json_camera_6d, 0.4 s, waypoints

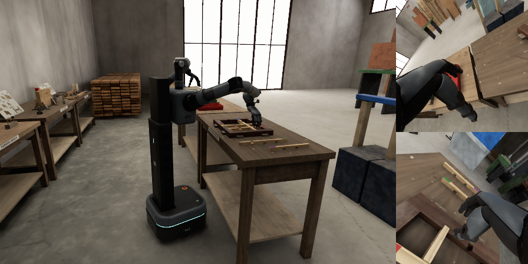R 430 -59 1720, 1 96 29, 31 27 -91, 43, tips 16 17 123, 26 76 125, 6 77 124, -15 77 121. L -36 -458 2286, 0 96 30, -86 15 -48, 96, tips 17 13 122, 29 -106 123, 6 -107 125, -18 -107 121. Base. Camera 542, 0 -96 -30
{"right": {"position": [0.430, -0.059, 1.720], "rotation": [0.951, -0.098, 0.293, 0.309, 0.275, -0.910], "gripper": 0.043, "thumb": [0.016, 0.017, 0.123], "index": [0.026, 0.076, 0.125], "middle": [0.006, 0.077, 0.124], "ring": [-0.015, 0.077, 0.121]}, "left": {"position": [-0.036, -0.458, 2.286], "rotation": [0.506, 0.257, -0.824, -0.863, 0.146, -0.484], "gripper": 0.096, "thumb": [0.017, 0.013, 0.122], "index": [0.029, -0.106, 0.123], "middle": [0.006, -0.107, 0.125], "ring": [-0.018, -0.107, 0.121]}, "base": [0.000, 0.000, 0.000]}

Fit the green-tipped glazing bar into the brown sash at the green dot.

{"right": {"position": [0.498, 0.008, 1.584], "rotation": [0.951, -0.091, 0.297, 0.310, 0.286, -0.907], "gripper": 0.043, "thumb": [0.017, 0.017, 0.123], "index": [0.026, 0.077, 0.125], "middle": [0.006, 0.077, 0.124], "ring": [-0.015, 0.077, 0.120]}, "left": {"position": [-0.036, -0.458, 2.286], "rotation": [0.506, 0.258, -0.823, -0.863, 0.146, -0.484], "gripper": 0.096, "thumb": [0.017, 0.013, 0.122], "index": [0.029, -0.106, 0.123], "middle": [0.006, -0.107, 0.125], "ring": [-0.018, -0.107, 0.121]}, "base": [0.000, 0.000, 0.000]}
